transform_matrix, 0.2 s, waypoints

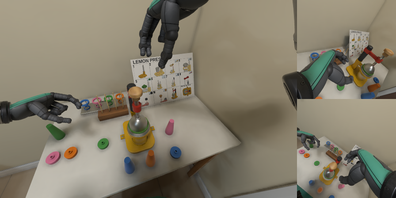R 399 -40 428, -8 20 -98, 91 41 1, 56, tips 15 11 124, 24 82 126, 7 82 126, -10 41 66, -21 39 59. L 406 229 239, -9 -83 -55, -99 10 2, 50, tips 15 -14 124, 24 -79 125, 6 -79 125, -10 -40 66, -21 -39 59. Base. Camera 150 -7 524, 73 -7 -68, -8 -100 1
right matrix: -0.400 0.913 -0.078 0.399 0.891 0.407 0.202 -0.040 0.216 0.011 -0.976 0.428; gripper: 0.056; thumb: 0.015 0.011 0.124; index: 0.024 0.082 0.126; middle: 0.007 0.082 0.126; ring: -0.010 0.041 0.066; little: -0.021 0.039 0.059
left matrix: -0.041 -0.995 -0.092 0.406 -0.552 0.099 -0.828 0.229 0.833 0.017 -0.554 0.239; gripper: 0.050; thumb: 0.015 -0.014 0.124; index: 0.024 -0.079 0.125; middle: 0.006 -0.079 0.125; ring: -0.010 -0.040 0.066; little: -0.021 -0.039 0.059
base: 0.000 0.000 0.000

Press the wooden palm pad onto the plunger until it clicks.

right matrix: -0.400 0.913 -0.080 0.399 0.891 0.407 0.200 -0.042 0.216 0.009 -0.976 0.431; gripper: 0.057; thumb: 0.015 0.010 0.124
left matrix: -0.041 -0.995 -0.092 0.407 -0.552 0.099 -0.828 0.229 0.833 0.017 -0.554 0.239; gripper: 0.049; thumb: 0.015 -0.015 0.124; ring: -0.010 -0.040 0.065; little: -0.021 -0.040 0.059
